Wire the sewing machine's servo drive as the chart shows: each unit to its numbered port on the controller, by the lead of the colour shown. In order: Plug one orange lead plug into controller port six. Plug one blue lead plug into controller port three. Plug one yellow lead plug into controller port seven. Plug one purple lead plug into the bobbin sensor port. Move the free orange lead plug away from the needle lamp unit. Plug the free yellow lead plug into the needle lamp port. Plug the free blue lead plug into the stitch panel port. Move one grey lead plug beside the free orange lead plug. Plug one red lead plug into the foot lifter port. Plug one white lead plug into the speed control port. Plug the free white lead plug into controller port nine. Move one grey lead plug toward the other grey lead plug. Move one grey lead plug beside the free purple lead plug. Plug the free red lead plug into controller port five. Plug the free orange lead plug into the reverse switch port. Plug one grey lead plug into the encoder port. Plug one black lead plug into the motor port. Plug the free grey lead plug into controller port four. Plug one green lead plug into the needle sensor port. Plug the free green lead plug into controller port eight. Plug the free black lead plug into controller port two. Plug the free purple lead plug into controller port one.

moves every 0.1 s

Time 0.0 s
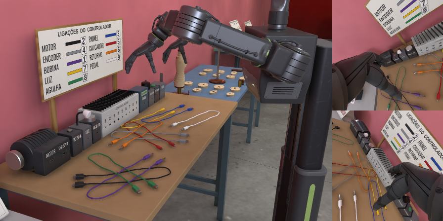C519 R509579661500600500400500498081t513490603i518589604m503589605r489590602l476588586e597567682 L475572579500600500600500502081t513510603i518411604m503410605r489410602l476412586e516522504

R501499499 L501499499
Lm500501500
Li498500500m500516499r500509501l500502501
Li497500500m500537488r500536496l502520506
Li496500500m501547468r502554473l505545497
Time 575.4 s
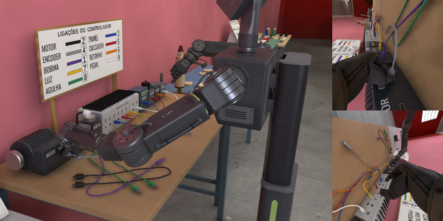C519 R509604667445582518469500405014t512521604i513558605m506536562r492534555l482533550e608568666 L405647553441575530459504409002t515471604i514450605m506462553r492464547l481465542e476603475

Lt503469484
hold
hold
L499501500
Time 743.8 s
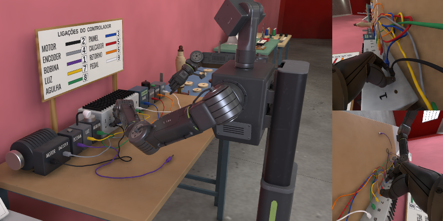C519 R507618666445582517470500405014t512521604i513558605m506536562r492534555l482533550e607581665 L438648631434569529462502408008t515475604i514447605m506462553r491464547l482464543e482619528

hold
Lt502467484
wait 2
L498501499
L501501497
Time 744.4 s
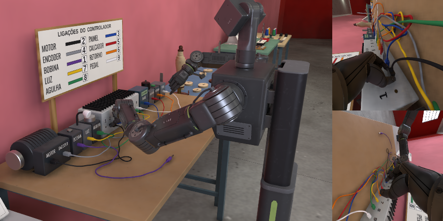C519 R507618666445582517470500405014t512521604i513558605m506536562r492534555l482533550e607581665 L438648631434569529462502408008t516475604i514447605m506462553r491464547l482464543e482619528

L502501497
L502501497
hold
hold
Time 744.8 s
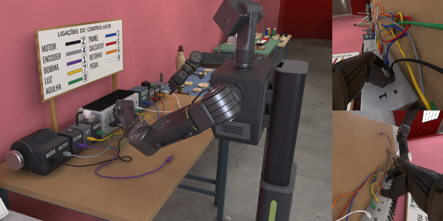C519 R506618666445582517470500405014t512521604i513558605m506536562r492534555l482533550e607581665 L438648630434569529462502408008t514475604i513447605m506462552r491464547l482464543e482620527

hold
hold
Lt502475490i504523490
Lt501491498i501508498
Lt500501500i500499500
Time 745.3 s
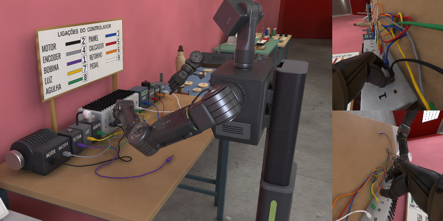C519 R506618666445582517470500405014t512521604i513558605m506536562r492534555l482533550e607581665 L439648630434569529462502408008t513475604i513446605m506462553r491464547l482464543e482620527

Lt500501500i500499500
Lt500502500i500499500
Lt500502500i500499500
Lt500507500i500495500m500500502r500501501l500501501
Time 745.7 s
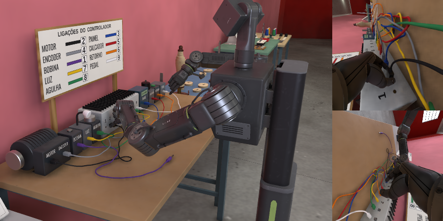C519 R506618666445582517470500405014t512521604i513558605m506536562r492534555l482533550e607581665 L438648630434569529462502408012t513478604i513443605m506462553r491464547l482464543e482621527

Lt500506500i500494500m500501505l500502504
Lt500504500i500493500m500502506r500502505l500501503
Li500493500m500501506r500501503l501501505
L502498499i500493500m500500505r500501506l501500503
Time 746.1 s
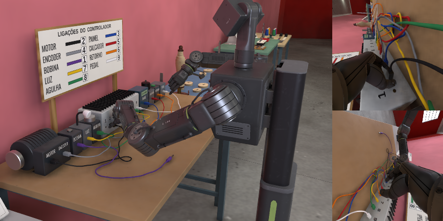C519 R506618666445582517470500405014t512521604i513558605m506536562r492534555l482533550e607581665 L438648630434569529462502408018t513482604i513440605m506464559r491466550l481466546e482621526

L503494499l500500501
L506489498i500494500r500500504l500500501
L513480495l500500501
L520473491
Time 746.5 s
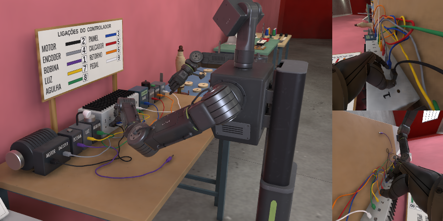C519 R506618666445582517470500405014t512521604i513558605m506536562r492534555l482533550e607581665 L441645629434569529462502408021t513483604i513434605m506464562r491466555l482466549e482621526

L530466486i500503500
L538462481i500505500
L543462478500502500500
L542467475500505499500i500503500
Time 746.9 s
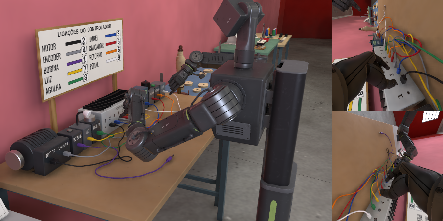C519 R506618666445582517470500405014t512521604i513558605m506536562r492534555l482533550e607581665 L453633624434569530461503408019t513483604i513438605m506464562r491466555l482466549e481623520

L536478473500511499500
L528489471500516499500
L522498470499521500500
L519502469499523500500
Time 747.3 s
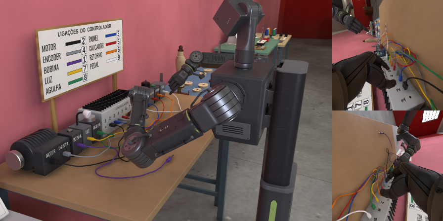C519 R506618666445582517470500405014t512521604i513558605m506536562r492534555l482533550e607581665 L462629615440569541445502417019t513483604i513439605m506464562r491466555l482466549e478624511

L519503469499524499500
L518503468500524499500
L518504468500524499500
L518504469500524499500
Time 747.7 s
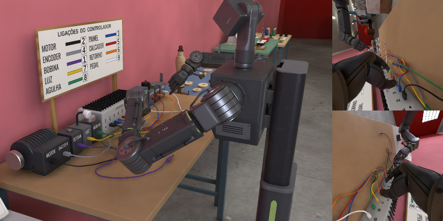C519 R506618666445582517470500405014t512521604i513558605m506536562r492534555l482533550e607581665 L469630606454569555425502434019t513483604i513439605m506464562r491466555l482466549e475622499

L518504469500524499500
L517503469500524499500
L517503469500524499500
L517503470500524499500
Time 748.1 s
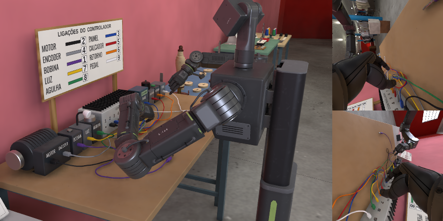C519 R506618666445582517470500405014t512521604i513558605m506536562r492534555l482533550e607581665 L475632596470570565410502456019t513483604i513439605m506464562r491466555l482466549e475621490

L517503470499524500500
L517503470499524500500
L518503470500525500500
L518503470500525499500e498494488
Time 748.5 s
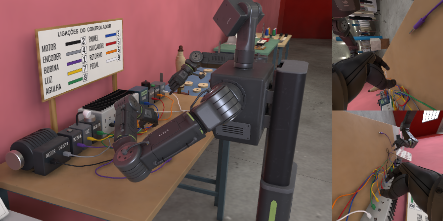C519 R506618666445582517470500405014t512521604i513558605m506536562r492534555l482533550e607581665 L482633587488570570402502482019t513483604i513439605m506464562r491466555l482466549e475621485

L518503470500524499500e495489488
L517503471500524499500e493485488
L517504471500524500500e492483490
L517504471500524500500e492482491
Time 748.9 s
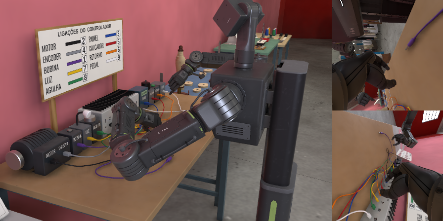C519 R506618666445582517470500405014t512521604i513558605m506536562r492534555l482533550e607581665 L488634578508570571400502509019t513483604i513439605m506464562r491466555l482466549e474617480

L517506470499524500500e492481491
L519509469499523500500e492480490
L521519466499521500500e494479486
L523527464500519500500e495479484
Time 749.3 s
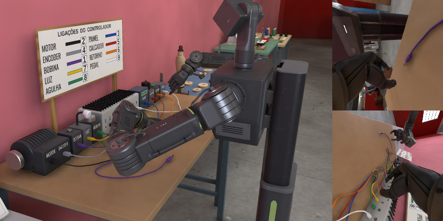C519 R506618666445582517470500405014t512521604i513558605m506536562r492534555l482533550e607581665 L495638568524571566406501533019t513483604i513439605m506464562r491466555l482466549e471611476

L520528468500515499500e497482485
L515523474500511499500e497486490
L509515483e498490495
L505509490e498493498
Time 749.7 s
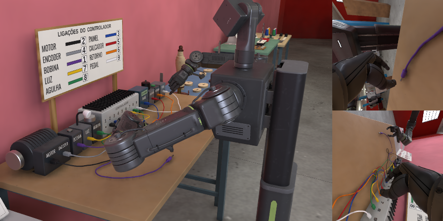C519 R506618666445582517470500405014t512521604i513558605m506536562r492534555l482533550e607581665 L500646560533570563410502544019t513483604i513439605m506464562r491466555l482466549e471605472

L503504495499502500500e497492500
Le497493501
L501500498
hold
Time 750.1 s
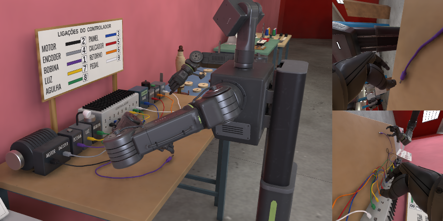C519 R506618666445582517470500405014t512521604i513558605m506536562r492534555l482533550e607581665 L500646559534571562411503545019t513483604i513439605m506464562r491466555l482466549e470603472

hold
L502507501
L503514504501500501500
L504521506
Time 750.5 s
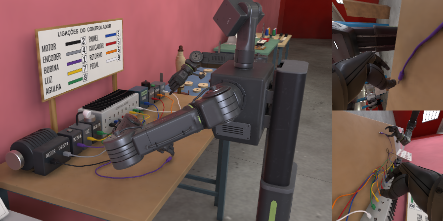C519 R506618666445582517470500405014t512521604i513558605m506536562r492534555l482533550e607581665 L501649560533571562411502545019t513483604i513439605m506464562r491466555l482466549e470604473

L505523507
L504523507
L504521506e500508510
L503514504
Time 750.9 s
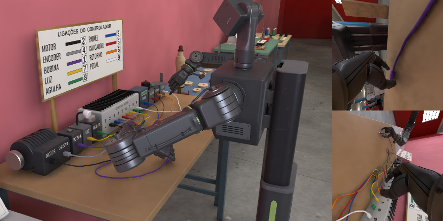C519 R506618666445582517470500405014t512521604i513558605m506536562r492534555l482533550e607581665 L502656562533570563411502545019t513483604i513439605m506464562r491466555l482466549e471608476

L502508501
hold
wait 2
Lt502497500i500502500l501501501
L501500500t501495500i500504500
